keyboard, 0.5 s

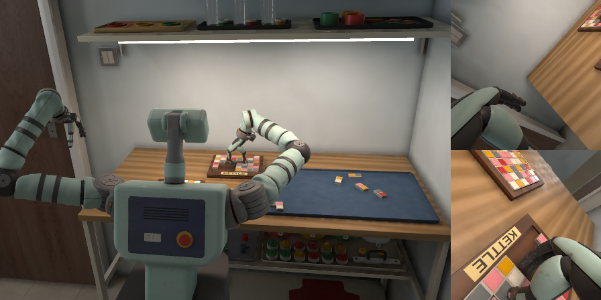R 32 758 1532, 25 97 -1, -96 25 11, 31, tips 12 18 105, 18 61 106, 3 61 106. L -560 551 1342, 0 100 0, -14 0 -99, 81, tips 13 10 103, 18 -89 104, 3 -90 105. Base. Camera 1643, -1 41 91, 100 3 0

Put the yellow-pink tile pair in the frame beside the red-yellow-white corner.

R> d94 r21 s55 k1 q26 j3
